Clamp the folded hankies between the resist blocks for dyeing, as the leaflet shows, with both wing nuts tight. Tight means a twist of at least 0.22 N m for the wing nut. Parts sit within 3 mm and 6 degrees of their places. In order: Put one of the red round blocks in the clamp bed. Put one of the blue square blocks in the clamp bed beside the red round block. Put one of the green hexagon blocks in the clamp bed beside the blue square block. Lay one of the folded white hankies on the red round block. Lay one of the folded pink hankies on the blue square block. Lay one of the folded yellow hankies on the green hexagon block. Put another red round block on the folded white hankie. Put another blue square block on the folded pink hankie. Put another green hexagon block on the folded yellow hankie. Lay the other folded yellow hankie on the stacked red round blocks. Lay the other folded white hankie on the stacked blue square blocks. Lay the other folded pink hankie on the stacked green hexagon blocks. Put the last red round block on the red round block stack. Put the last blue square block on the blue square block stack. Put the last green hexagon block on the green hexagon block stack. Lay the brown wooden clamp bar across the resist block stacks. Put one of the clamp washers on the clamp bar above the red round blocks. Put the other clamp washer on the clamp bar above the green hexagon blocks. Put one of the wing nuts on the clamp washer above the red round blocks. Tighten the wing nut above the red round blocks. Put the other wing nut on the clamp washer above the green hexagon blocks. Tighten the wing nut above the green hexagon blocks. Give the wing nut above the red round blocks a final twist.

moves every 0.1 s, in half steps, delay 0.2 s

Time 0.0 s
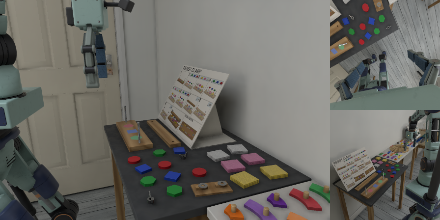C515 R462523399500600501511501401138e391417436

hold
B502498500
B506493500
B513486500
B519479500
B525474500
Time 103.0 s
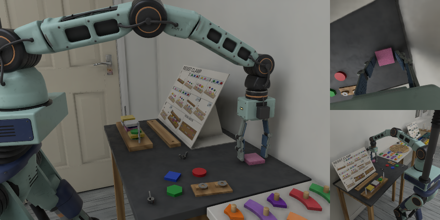C515 R569591441500600501598500522071e491485420

hold
hold
hold
hold
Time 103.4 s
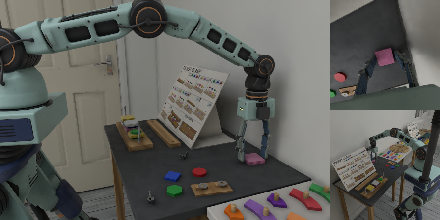C515 R569591441500600501598500521064e491485420

hold
R500498500500500500493
R499488498500500500504
R499470498
R496444501500498500500
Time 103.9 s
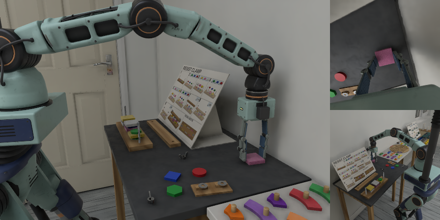C515 R569591441500600501598500521055e491485420

R489420506
R471408514498498501500
R449412523498496501500
R428436534
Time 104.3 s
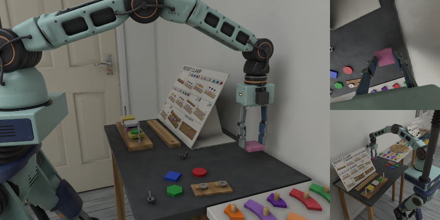C515 R567577441501600501598499522055e489476419

R410462540501498502500
R401482544501498502500
R399488545500496503500
R397492549
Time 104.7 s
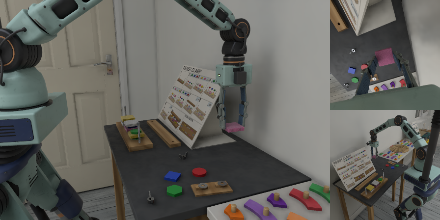C515 R550565449501600501597499524055e479455419

R399494548500498503500
R399494545501496502500
R397492546501496502500
R397492546
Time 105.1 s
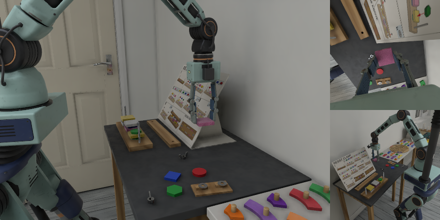C515 R528563459501600500596499526055e468441423

R399492548500498503500
R399494548500496503500
R399492548
R397492546501496502500
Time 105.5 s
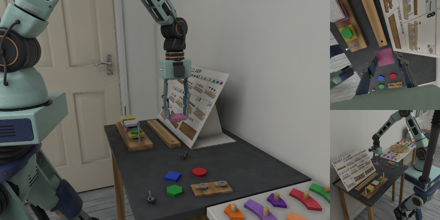C515 R506562469500600501596499528055e457432427

R397494546
R397502546500496500500
R403514544
R425540536500498503500
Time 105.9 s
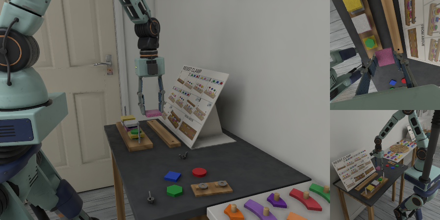C515 R483560478501600501595499531055e446425432

R451560524500498503500
R477556512501498502500
R491538504
R498518501
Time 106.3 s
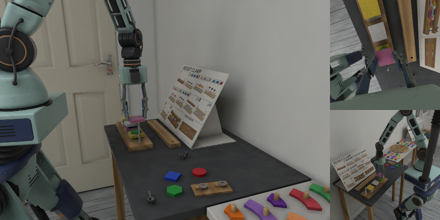C515 R469570485500600500595500533055e444426440

R502506499
hold
hold
R500508500
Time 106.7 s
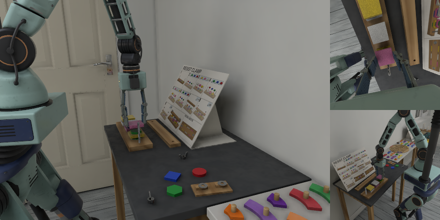C515 R469573485500600500595500533055e447429443

R500518500500498500500
R500524500
R498524501
R500516500
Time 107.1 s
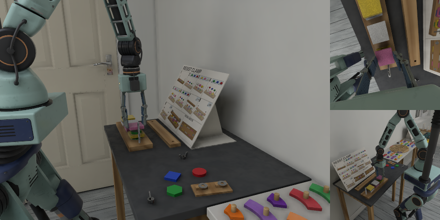C515 R468576485500600500594500533055e448430444

R500506500500500500514
R500502500500500500510
hold
hold
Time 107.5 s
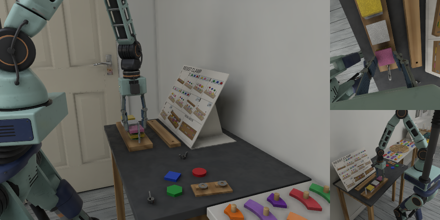C515 R468578485500600500594500533057e450431446

R500496500
R500488500
R500474500500500500491
R502452496
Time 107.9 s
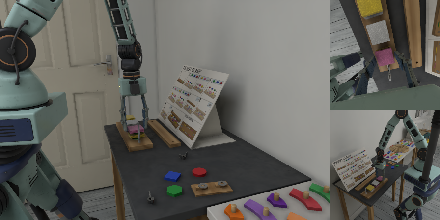C515 R468578485500600500594500534066e450431446

R507432490
R523428471
R540438453
R555470437
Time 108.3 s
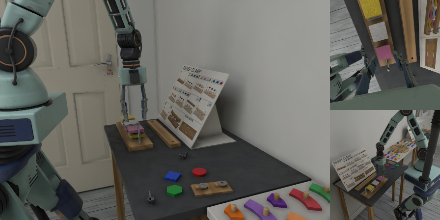C515 R470566484500600501594499534057e444426440

R564500425
R566520421
R566526421
R566528424
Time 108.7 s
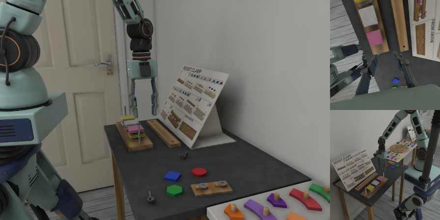C515 R482562469500600501594500534057e443423429

R566528424
R566528424
R564526422
R563526423
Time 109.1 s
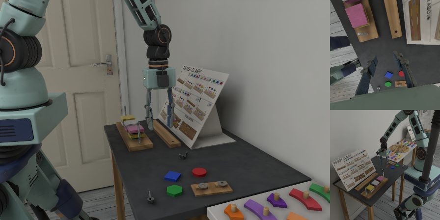C515 R496568453499600501594500534057e452428422

R564528425
R564528425
R563528423
R557528433
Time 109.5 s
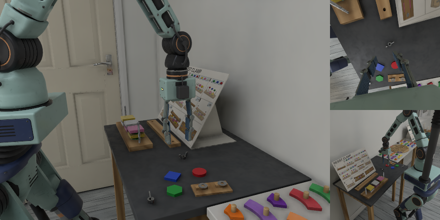C515 R511574436499600501594500534057e460434413

R549528441
R533526463
R516520481
R505512494
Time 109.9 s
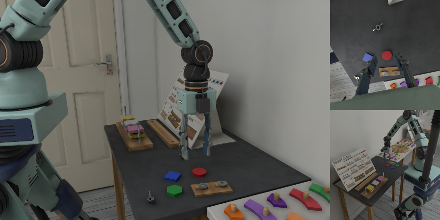C515 R522580423499600501594500534057e468442404

hold
hold
hold
hold
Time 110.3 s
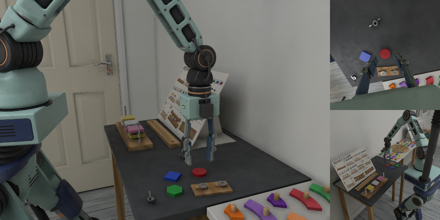C515 R523582421500600501594500534057e470445403

hold
R500508500
R501518502
R503530500500500503500
R502536499
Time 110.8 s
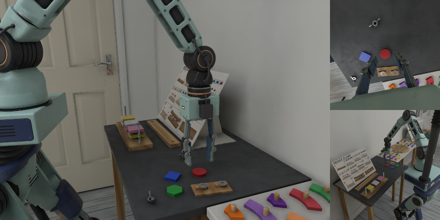C515 R523583421500600501594500534057e470445404

R499530498
R500518500
R500508500
R500504500
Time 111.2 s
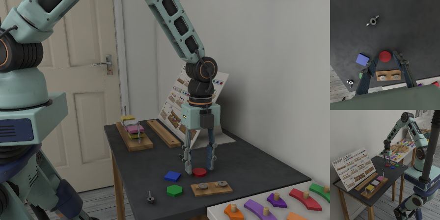C515 R524590421499600501594501534057e474449404

hold
hold
R500500500500500500479
hold
hold
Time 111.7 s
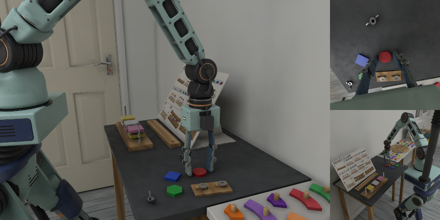C515 R524591421499600501594501534057e474450404

hold
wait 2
R500498500500500500493
R500488500500500500504
R498474504
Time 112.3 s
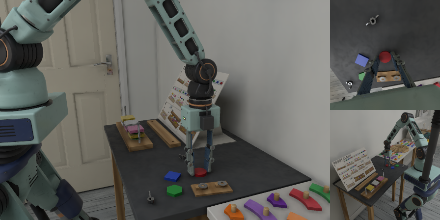C515 R524591421499600501594501534041e474450404

R487460520
R474454539
R458460564
R445472581
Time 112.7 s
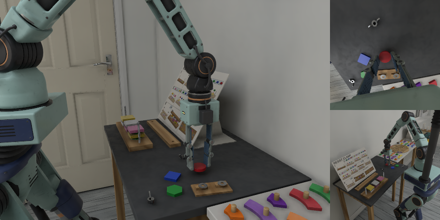C515 R523586423499600501594500534041e471446405

R441482589
R441484591
R440484590
R441484591e471476559
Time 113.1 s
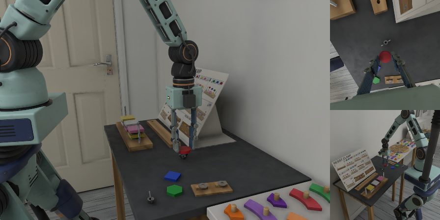C515 R512579439499600500594500534041e465438414

R441484591e471478559
R440484590500500500500e471482551
R440484590
R440484590
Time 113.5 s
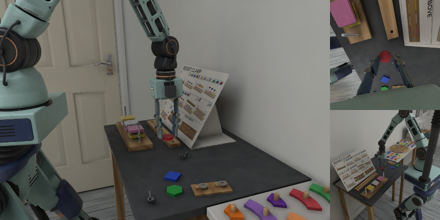C515 R498575458499600500594501534041e459433427

R440482590
R440484590
R442484590
R441484591
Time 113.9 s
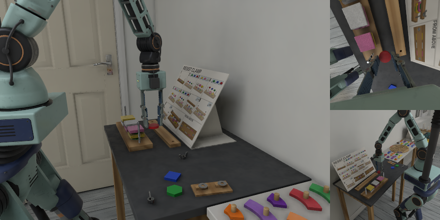C515 R485572478500600500594500534041e452430438

R441482591
R441484591
R440486590
R440488587
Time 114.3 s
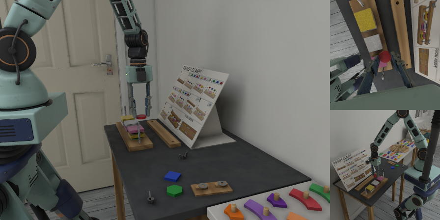C515 R472568497500600499594501533041e447430447

R445498583502502499500
R454512569
R474522542
R490524517
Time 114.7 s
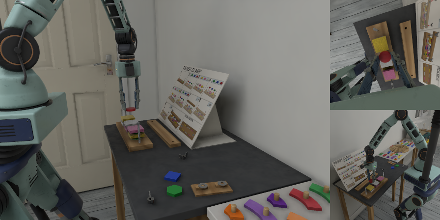C515 R459566516500600499594500533041e442432458

R498516504
R500506500
hold
hold
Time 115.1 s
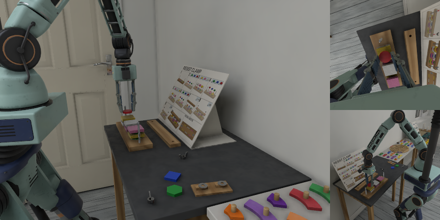C515 R455570522500600500595500533041e442436463

R500508500
R500518500
R500524500
R501522502501500502500
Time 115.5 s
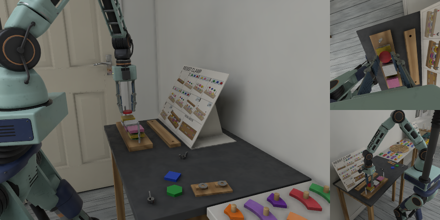C515 R455571521500600500595500533041e442436463

R501514502
R500506500500500500515
R500502500500500500510
hold
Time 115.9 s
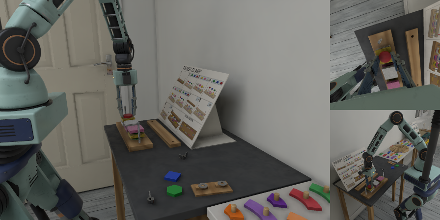C515 R455575522499600500595501533041e444438465

hold
R500498500
R499486498
R501472494
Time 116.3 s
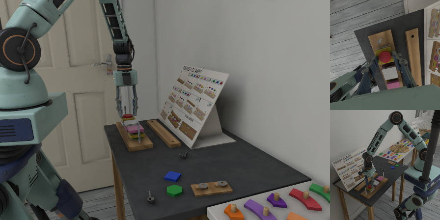C515 R455576522499600500595501533051e444438465

R511454477500506500500
R521446454500512500500
R532458426500516500500
R540478406498518501500
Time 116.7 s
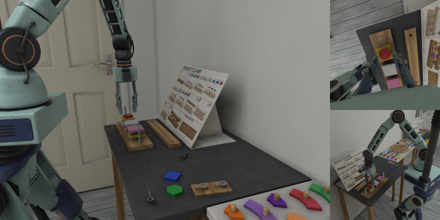C515 R456570520499600500595501531051e443435461

R545490399498518501500
R546494398498518501500
R547496395498518501500
R547498395500518500500
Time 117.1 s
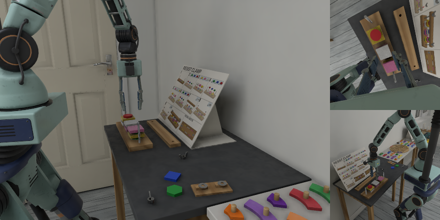C515 R465563501499600501598501519051e441427448

R545498397499518498500
R545496397497518500500
R545496397498518501500
R546496394498520501500
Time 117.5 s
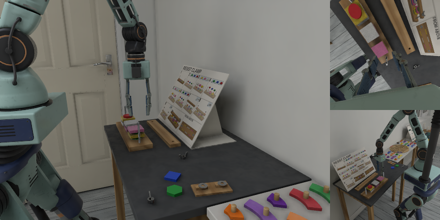C515 R475563479499600501600500505051e441423436

R546496394497520500500
R545496397499518498500
R546498398499518498500
R546498398497518500500
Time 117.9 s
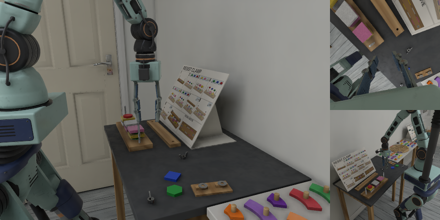C515 R485562456499600501600501491051e441422427

R545500397498518501500
R545506397500518500500
R542528406499518498500
R538554420499518498500
